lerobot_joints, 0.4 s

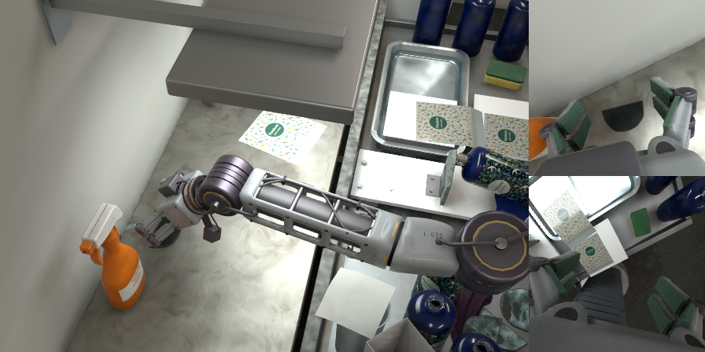R joints 102 24 -85 97 -78 98 -106, 508 4 296, 0 0 -100, 0 -100 0, 112. L joints 45 72 -31 43 71 -46 -2, 594 939 155, 59 40 -70, 57 -82 0, 106. Torso joints 277. Camera -78 1088 1032, 56 -32 -76, -51 -86 -1
{"right_j1.pos": 102.5, "right_j2.pos": 24.0, "right_j3.pos": -85.4, "right_j4.pos": 96.9, "right_j5.pos": -77.5, "right_j6.pos": 98.1, "right_j7.pos": -105.8, "right_grip.pos": 100, "left_j1.pos": 44.9, "left_j2.pos": 72.1, "left_j3.pos": -30.6, "left_j4.pos": 43.5, "left_j5.pos": 71.3, "left_j6.pos": -45.9, "left_j7.pos": -1.8, "left_grip.pos": 95, "t1.pos": 277.1}

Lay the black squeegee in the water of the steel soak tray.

{"right_j1.pos": 102.5, "right_j2.pos": 24.1, "right_j3.pos": -85.4, "right_j4.pos": 97.0, "right_j5.pos": -77.5, "right_j6.pos": 98.1, "right_j7.pos": -105.7, "right_grip.pos": 100, "left_j1.pos": 47.1, "left_j2.pos": 68.3, "left_j3.pos": -30.2, "left_j4.pos": 37.5, "left_j5.pos": 70.7, "left_j6.pos": -43.3, "left_j7.pos": -6.1, "left_grip.pos": 95, "t1.pos": 277.1}
